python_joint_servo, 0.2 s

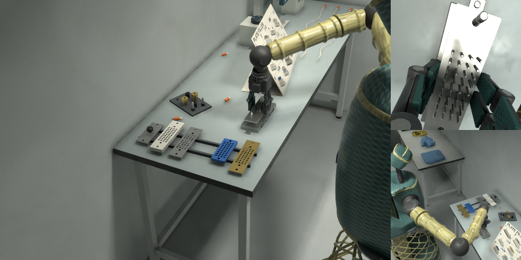R joints 107 72 62 118 -91 -78 -46, 615 -410 59, 0 -1 -100, -100 0 0, 56. Torso joints 608. Base. Camera 13 1145 1140, 41 -70 -58, -88 -47 -5
arm.servo_j([1.871, 1.265, 1.084, 2.057, -1.592, -1.361, -0.799])
arm.gripper.move(0.056)
torso.move(0.608)
base.move(0.000, 0.000, 0.000)

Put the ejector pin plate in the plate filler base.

arm.servo_j([1.868, 1.265, 1.080, 2.057, -1.595, -1.355, -0.797])
arm.gripper.move(0.047)
